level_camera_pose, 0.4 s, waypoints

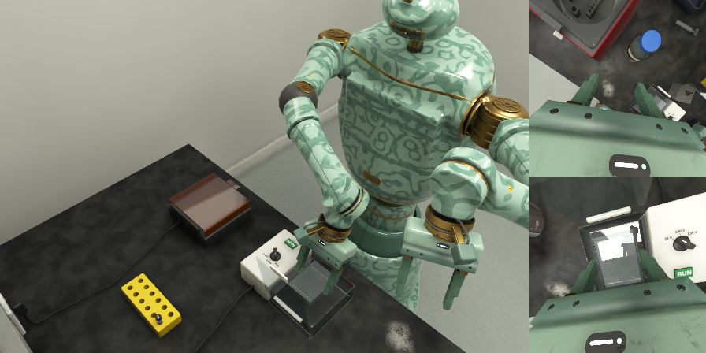R 111 834 570, -24 94 -24, -69 1 72, 72. L 265 645 410, -12 94 -32, -94 0 34, 65. Camera 922, 0 68 73, 100 0 0
R528708392476594476431501572072 L566661352488594468406500534065

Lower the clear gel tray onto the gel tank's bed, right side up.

R528723392476594476430501572069
